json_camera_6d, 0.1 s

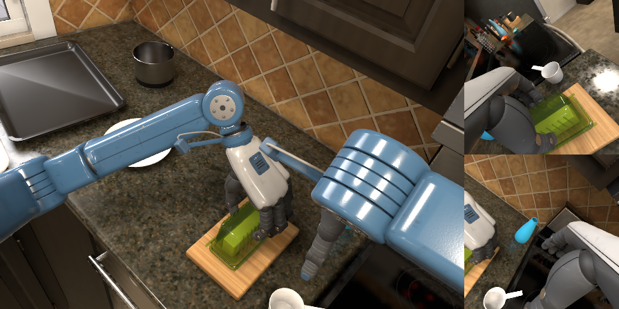R 171 129 605, -11 69 71, 69 -47 56, 136, tips 21 -15 175, 30 148 177, 6 149 178, -18 150 173, -40 147 146. L 34 148 850, -10 69 71, -72 -55 43, 54, tips 21 -28 177, 29 -103 178, 6 -104 178, -18 -103 173, -39 -101 155. Camera 1719, 10 -69 -71
{"right": {"position": [0.171, 0.129, 0.605], "rotation": [-0.718, -0.548, 0.429, 0.688, -0.466, 0.556], "gripper": 0.136, "thumb": [0.021, -0.015, 0.175], "index": [0.030, 0.148, 0.177], "middle": [0.006, 0.149, 0.178], "ring": [-0.018, 0.150, 0.173], "little": [-0.040, 0.147, 0.146]}, "left": {"position": [0.034, 0.148, 0.850], "rotation": [-0.686, 0.469, -0.556, -0.721, -0.545, 0.428], "gripper": 0.054, "thumb": [0.021, -0.028, 0.177], "index": [0.029, -0.103, 0.178], "middle": [0.006, -0.104, 0.178], "ring": [-0.018, -0.103, 0.173], "little": [-0.039, -0.101, 0.155]}}

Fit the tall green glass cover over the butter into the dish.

{"right": {"position": [0.171, 0.129, 0.605], "rotation": [-0.718, -0.549, 0.429, 0.688, -0.466, 0.556], "gripper": 0.136, "thumb": [0.021, -0.015, 0.175], "index": [0.030, 0.148, 0.177], "middle": [0.006, 0.149, 0.178], "ring": [-0.018, 0.150, 0.173], "little": [-0.040, 0.147, 0.146]}, "left": {"position": [0.033, 0.154, 0.855], "rotation": [-0.686, 0.470, -0.555, -0.720, -0.545, 0.429], "gripper": 0.039, "thumb": [0.020, -0.051, 0.172], "index": [0.029, -0.090, 0.175], "middle": [0.006, -0.098, 0.177], "ring": [-0.018, -0.100, 0.172], "little": [-0.039, -0.100, 0.155]}}
